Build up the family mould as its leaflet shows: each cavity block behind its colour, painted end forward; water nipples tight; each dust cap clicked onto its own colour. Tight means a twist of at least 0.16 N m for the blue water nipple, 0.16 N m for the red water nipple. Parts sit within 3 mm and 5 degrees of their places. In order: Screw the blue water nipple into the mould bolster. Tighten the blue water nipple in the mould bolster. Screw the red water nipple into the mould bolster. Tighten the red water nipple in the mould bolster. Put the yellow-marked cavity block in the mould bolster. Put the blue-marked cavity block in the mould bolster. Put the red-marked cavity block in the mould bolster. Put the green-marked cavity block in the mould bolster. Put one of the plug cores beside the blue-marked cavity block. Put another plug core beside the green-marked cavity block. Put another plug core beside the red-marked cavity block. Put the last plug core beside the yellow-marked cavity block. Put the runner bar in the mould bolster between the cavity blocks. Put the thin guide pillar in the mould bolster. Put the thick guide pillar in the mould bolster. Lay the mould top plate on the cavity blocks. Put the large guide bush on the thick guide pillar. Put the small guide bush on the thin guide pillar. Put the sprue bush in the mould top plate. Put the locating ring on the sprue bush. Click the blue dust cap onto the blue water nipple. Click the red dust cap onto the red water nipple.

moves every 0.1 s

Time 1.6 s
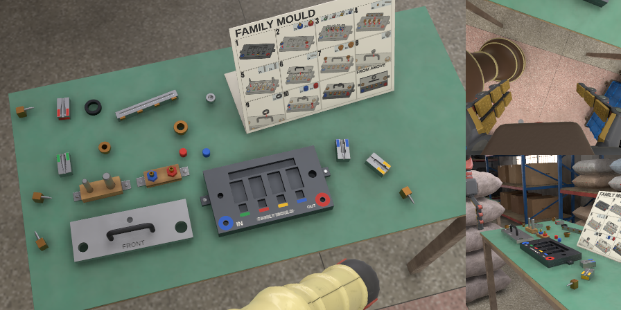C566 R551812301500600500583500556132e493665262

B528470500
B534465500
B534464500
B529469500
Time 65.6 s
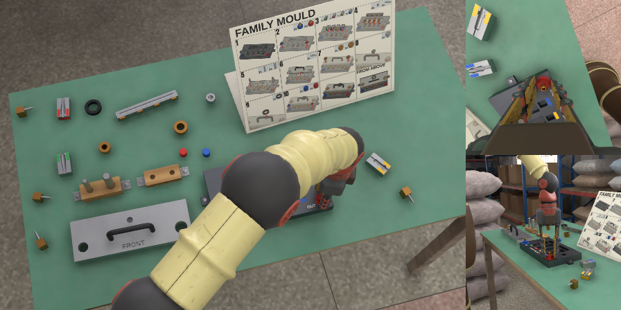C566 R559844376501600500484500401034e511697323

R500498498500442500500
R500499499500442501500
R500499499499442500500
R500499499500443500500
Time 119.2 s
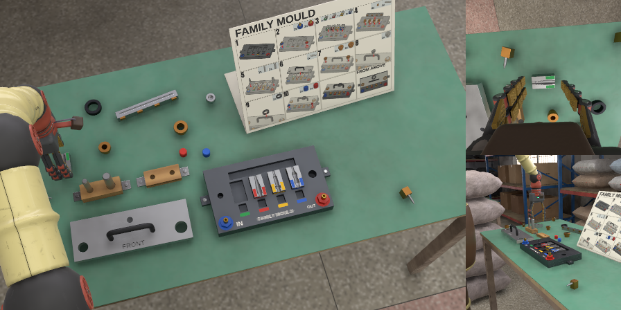C566 R397845401500600500478500598077e421695337

R500516500
R501508499
hold
hold
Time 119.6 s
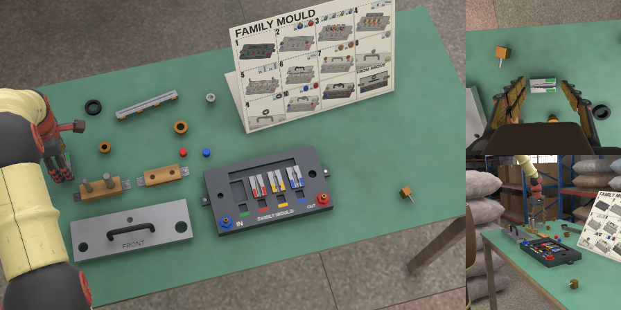C566 R397849402500600500478500598077e421698339

R500498499500500500468
R500499499
Re498500506
hold
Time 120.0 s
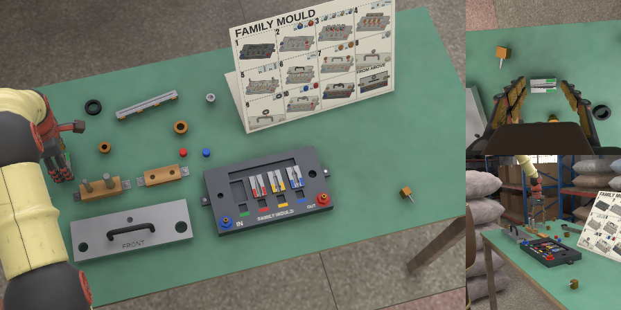C566 R397849402500600500478500598073e420698339

hold
hold
hold
hold
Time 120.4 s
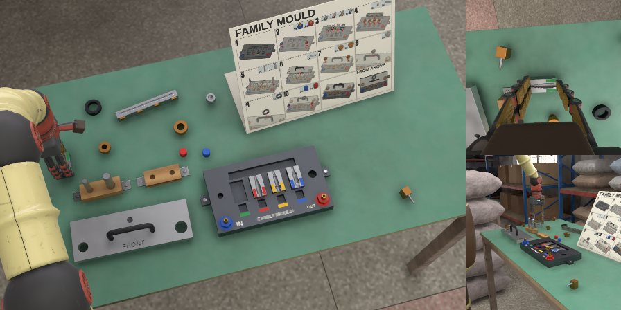C566 R397849402500600500478500598055e420698339

hold
hold
hold
hold
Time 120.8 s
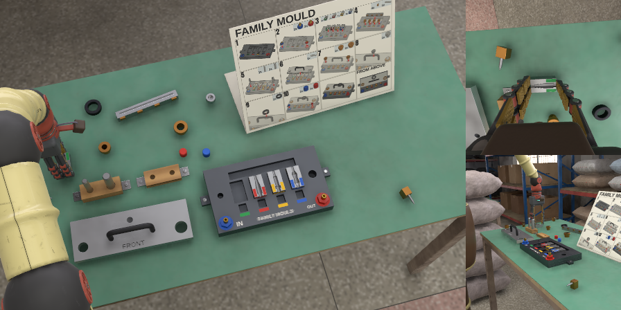C566 R397849402500600500478500598055e420698339

R501486499
R503472499500502500500
R509455498501507501500
R517447496500514500500
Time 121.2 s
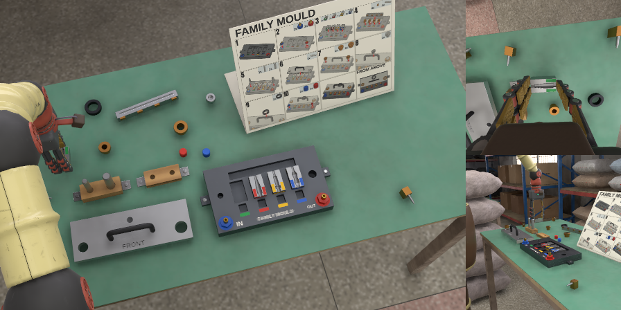C566 R400837401500600501485499599055e423691335

R528451494500523500500
R537464493499530500500
R543479493499534500500
R545489493499536500500
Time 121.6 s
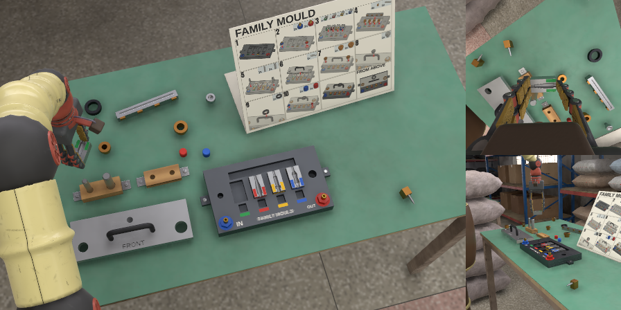C566 R416824398499600500530500595055e433679327

R546495492499537500500
R546497491500537499500
R546497491500537499500
R545497490500536499500
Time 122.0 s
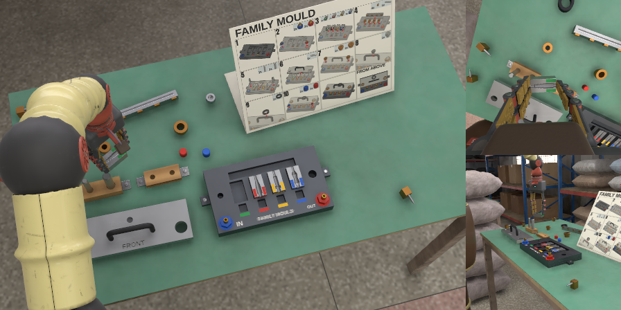C566 R436824394499600500576500565055e443676325

R545497491499536499500
R545497491500537499500
R546498491500537500500
R546498490500537500500
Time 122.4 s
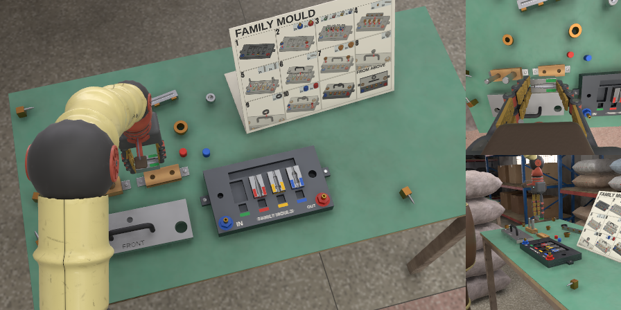C566 R456824391499600501599501514055e453674323

R545497491500537499500
R544498491499536499500
R544498491499536499500
R545498491500537499500
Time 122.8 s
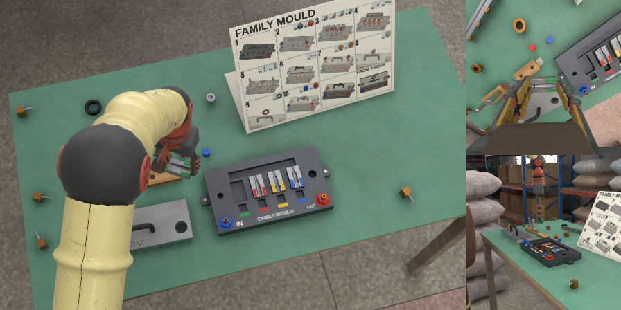C566 R476824387499600500592501460055e463673321

R545498490500537499500
R545498490500536500500
R545502491500536500500
R544507491500536499500
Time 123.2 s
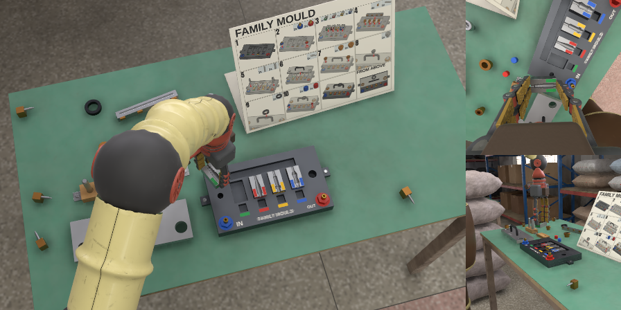C566 R495825383499600500557501418055e473674320

R540517492500533499500
R534525494500528499500
R521528495500517499500
R509523497500507499500
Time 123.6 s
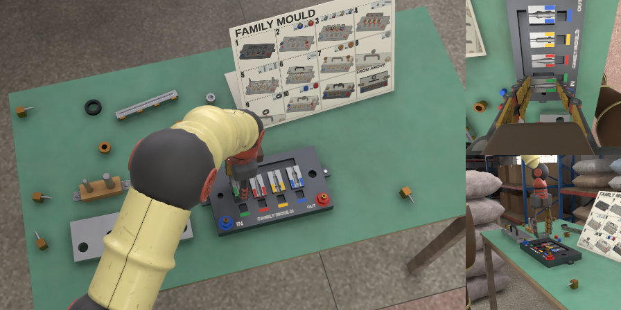C566 R507835381499600500526500404055e482681324

R501512498500502499500
hold
R499497499
hold
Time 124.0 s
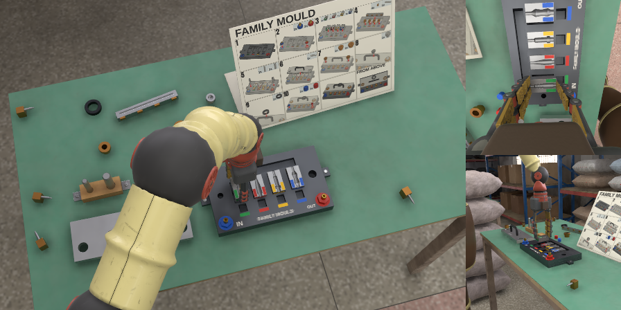C566 R508838381500600500524500403055e483683325

R500499499
R499503500
R499507500
R499508499
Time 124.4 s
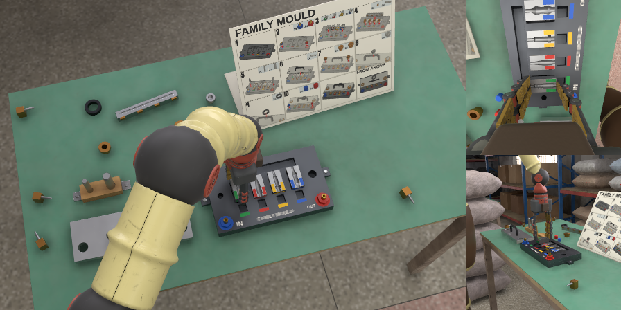C566 R508841381500600500524500403055e483685327

R500506499
R500506499
R500507499
hold
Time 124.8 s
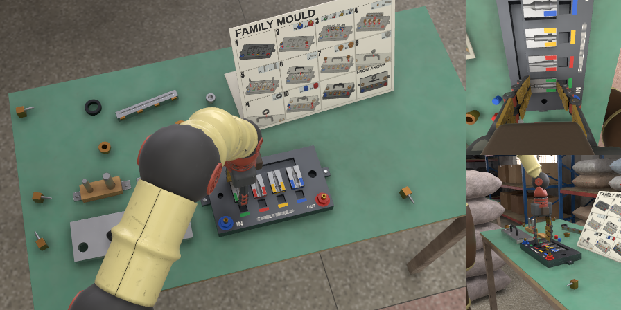C566 R508845381500600500525500403055e484688329

hold
R500500499500500500512
hold
hold
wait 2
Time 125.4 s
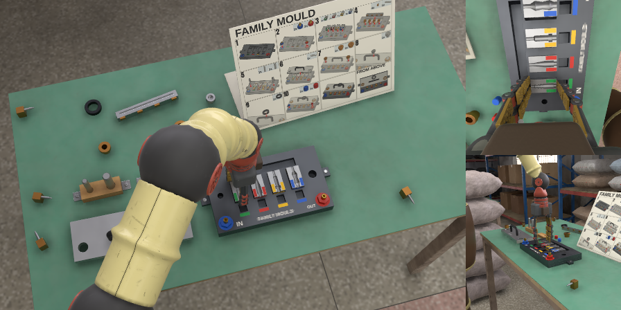C566 R508845381500600500524500403060e484688329

hold
hold
R499498498
Re503499504
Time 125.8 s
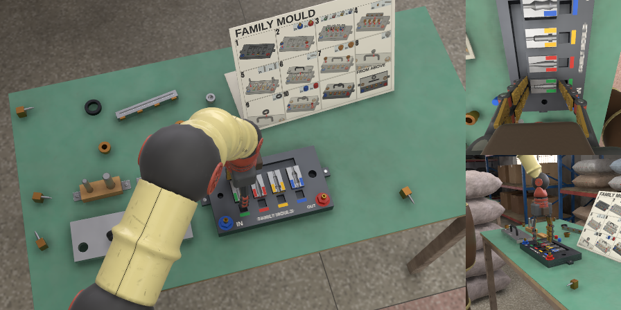C566 R508845381500600500524500403067e484688329

hold
hold
R501487498500501500473
R506475498500502500500
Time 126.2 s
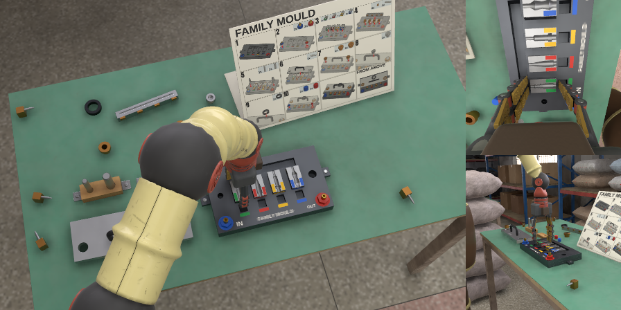C566 R508844381500600500524500403067e484687328

R524471499501509500500
R542477499500516500500
R555487500500520501500
R559495500500522500500
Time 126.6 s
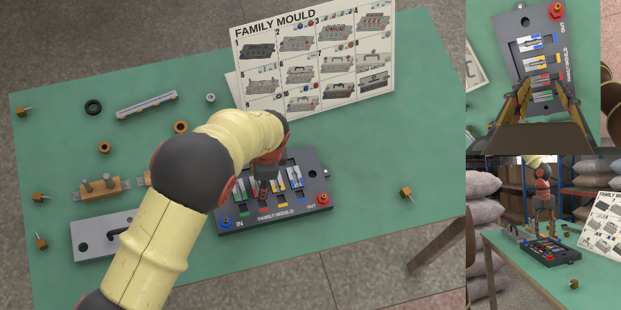C566 R524835381499600501504501400049e491684324

R559499500500522500500
R558498500500522499500
R558498499500522499500
R558498499500522499500
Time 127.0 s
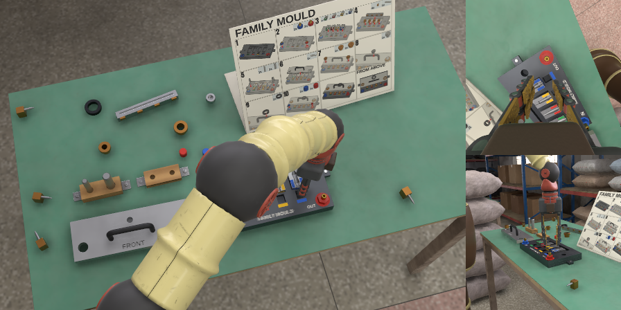C566 R549835381499600500471500404040e504690323

R559498499500522499500
R559498499500522499500
R558498500500522499500
R558499500500522499500
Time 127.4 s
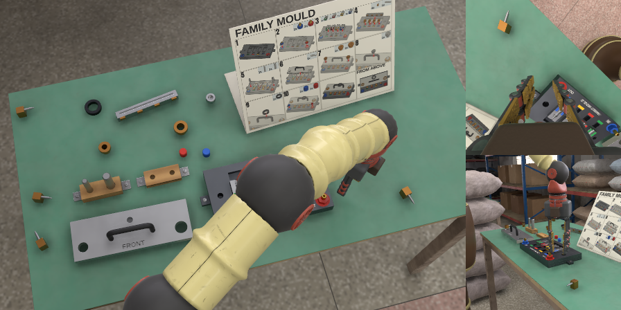C566 R575835381499600500441499419040e517700322

R558499499500522499500
R558499499500522499500
R557500499501522499500
R552503499501520499500
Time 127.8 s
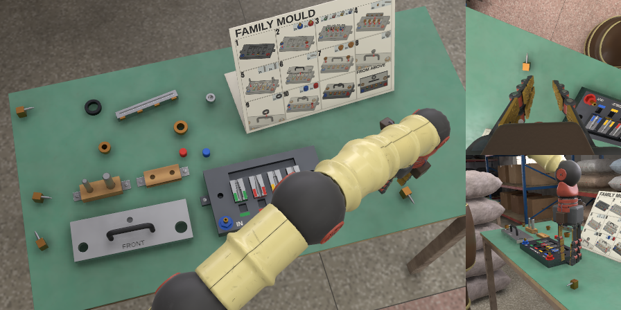C566 R601835381499600500417499444040e530715322

R536509499500514499500
R519513499500507498500
R506509500501503498500
hold
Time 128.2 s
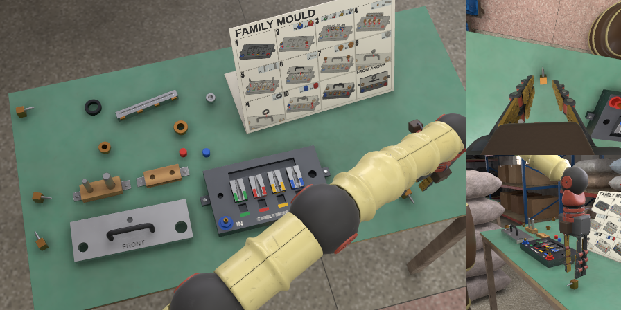C566 R612840381499600500410499456040e536726322

hold
hold
hold
hold
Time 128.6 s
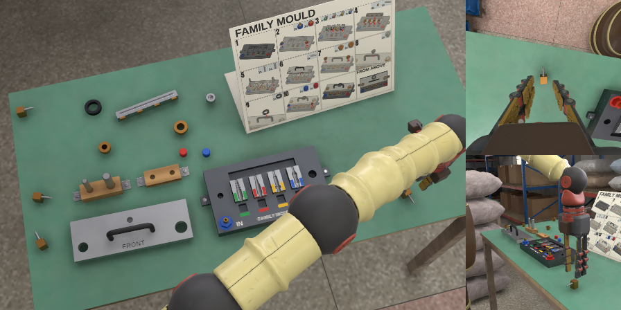C566 R612840381500600501410500456040e536726322

R499506499500501500500
R499513498500502500500
R499517498
R500514499500501500500
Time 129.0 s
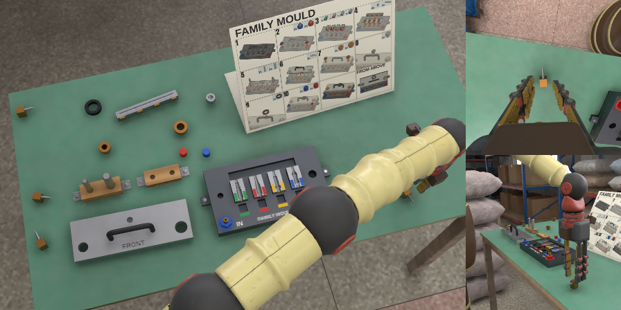C566 R611845381500600500409500458040e537729322

R499507499
hold
R499497499
R499498498500500500469
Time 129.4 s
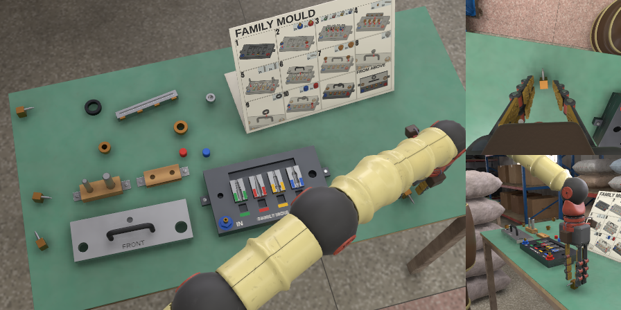C566 R611847381500600500409500458040e537731323

hold
hold
hold
hold
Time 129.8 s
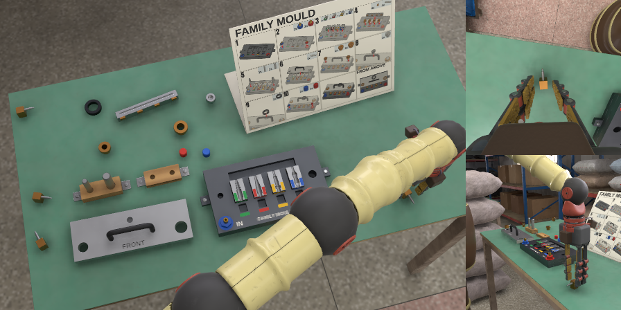C566 R611848381499600500409499458038e537731323

hold
hold
hold
hold
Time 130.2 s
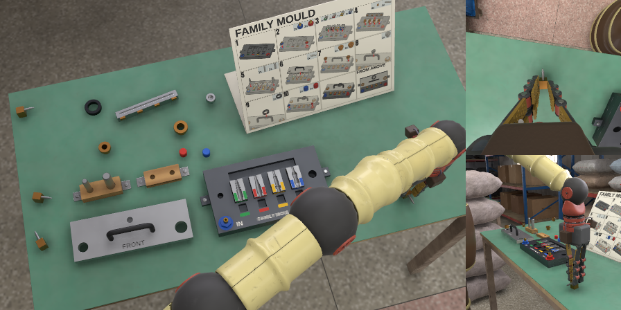C566 R611847381499600500409499458017e537731323

hold
hold
hold
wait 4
R499498498
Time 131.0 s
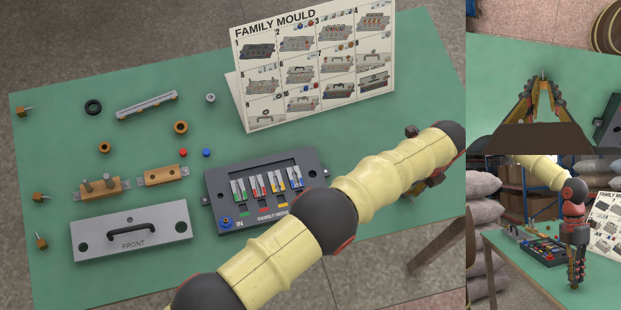C566 R611847381499600500409499458017e537731323

hold
hold
R498485498500499500500
R496473498500496500500
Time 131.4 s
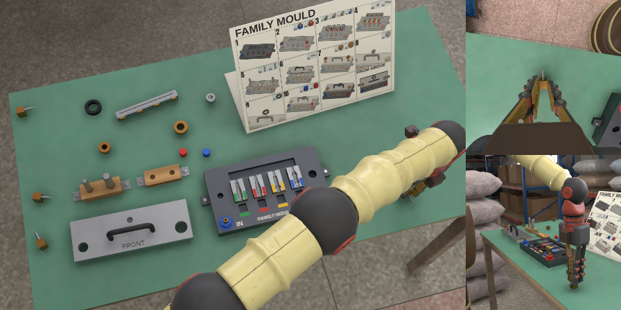C566 R611846381499600500409499458017e536730323

R488463499501484499500
R477465498500472500500
R470472498500464500500
R466484498499459500500
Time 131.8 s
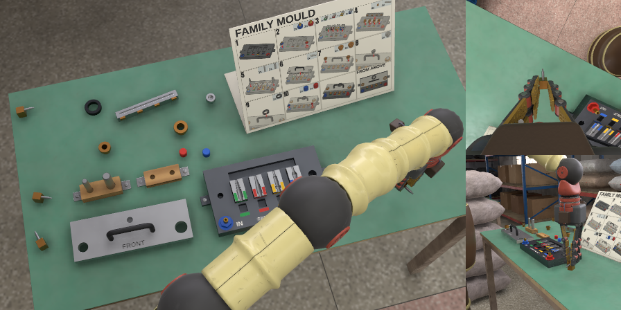C566 R603832381501600501431501428017e530713321

R465494497499457501500
R466497498500456501500
R466497497500456501500
R466497496500456500500
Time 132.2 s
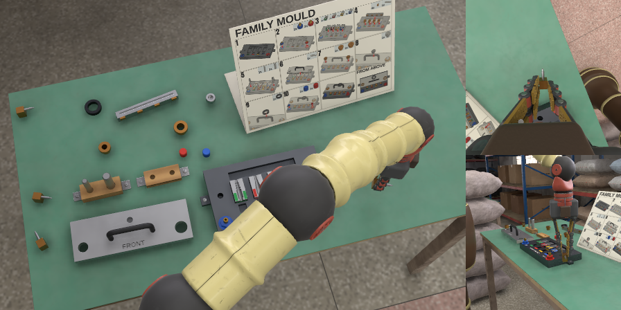C566 R588831380500600500489500401017e523704321

R465497497500456500500
R465497498500456500500
R466498498500456500500
R466498498499456501500
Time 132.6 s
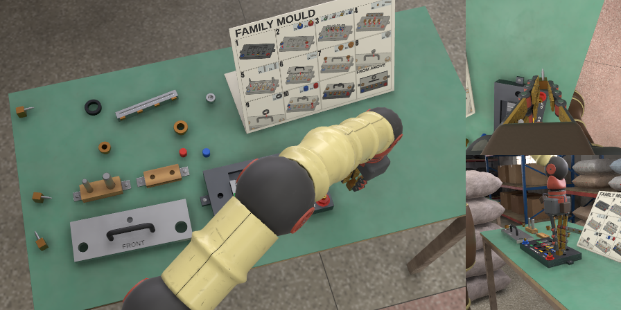C566 R573831380501600501553500415017e515696321

R466498497499457501500
R466498498500457500500
R465498497500456500500
R466498497500456500500
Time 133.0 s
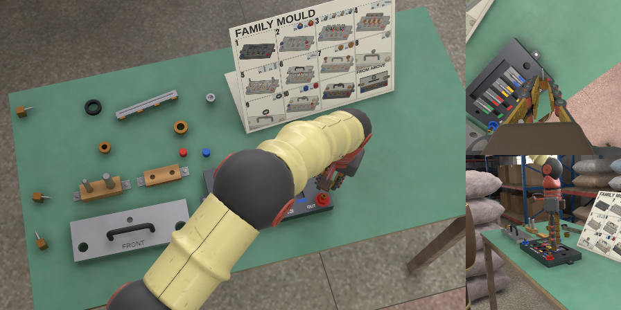C566 R560831380501600500591499458017e507690321

R467501497500458501500
R470506498500462501500
R479511498500473501500
R489515498500485500500
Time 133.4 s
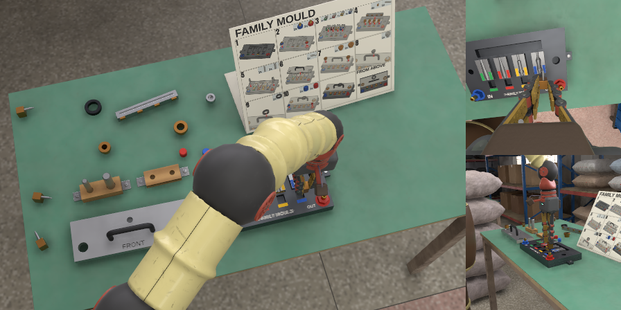C566 R546834380500600500598500519017e502689322

R496510498500494500500
hold
R499497499
hold
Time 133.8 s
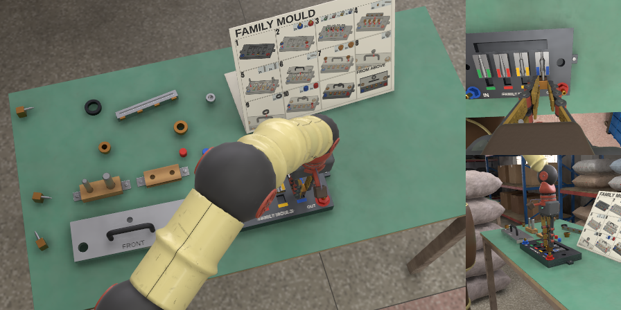C566 R545837379500600500597500524017e502690323

R499499499
R500503499
R500507499
R500508499
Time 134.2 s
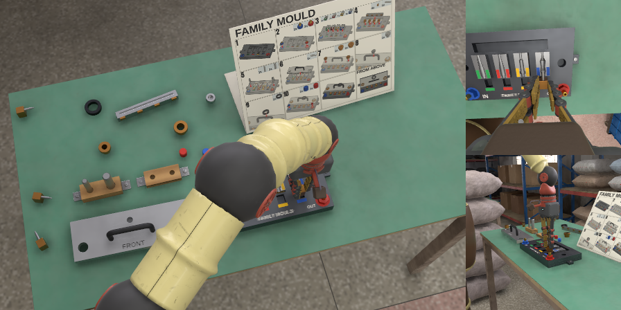C566 R545839380500600500597500524017e503692324

R500506499
R499507498
R499510498
hold
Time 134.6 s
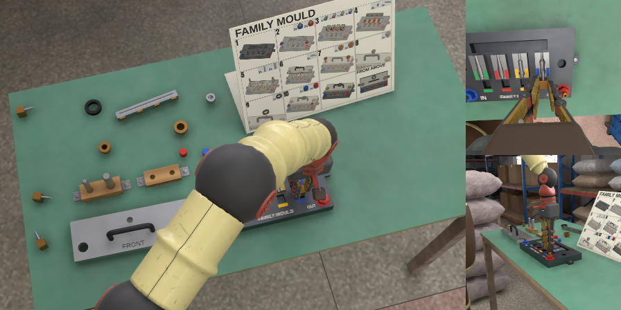C566 R545840380501600500597499524017e503692324

hold
R499504498
R499499498
R499493498
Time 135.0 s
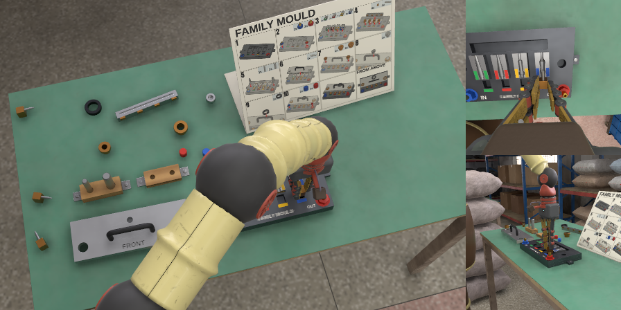C566 R545840380500600500597500524017e503692324

R499489498
R499489497
R499493497
hold
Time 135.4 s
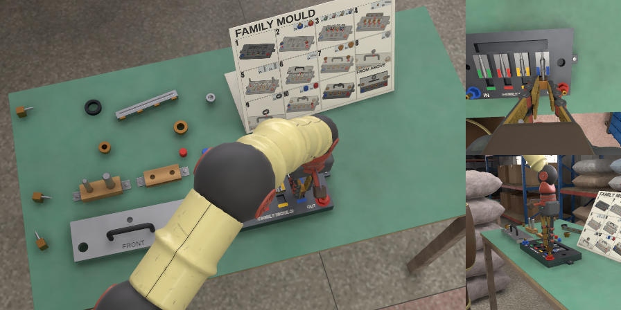C566 R545837379500600500597500524017e502690323

hold
hold
hold
R500503499
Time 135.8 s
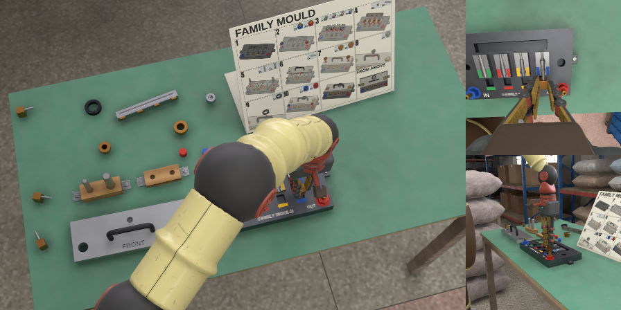C566 R545837380500600500597500524017e502690323

R500507499500499500500
R500509499
R501506500500500500500
R500507498
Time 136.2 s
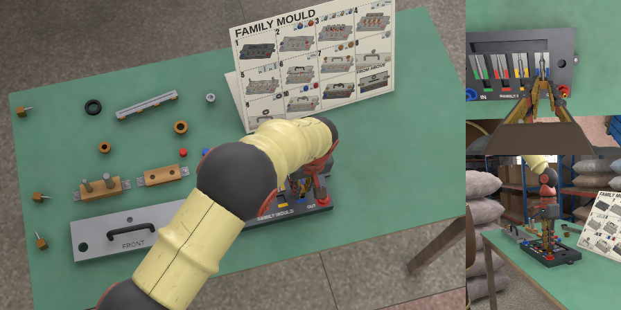C566 R545840380500600499597500525017e503692324

R500510498
R500511498
hold
hold
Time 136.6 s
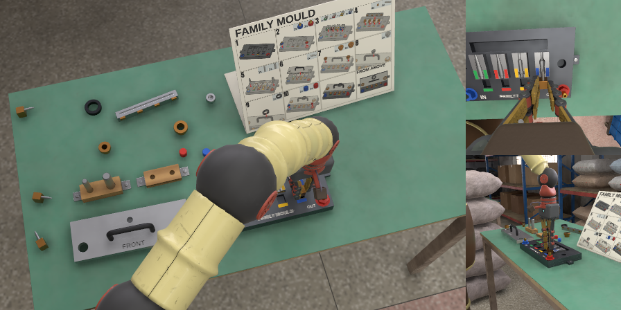C566 R545840380500600500597500525017e504693325

R499505499
R499499498
R499493498
R499489498
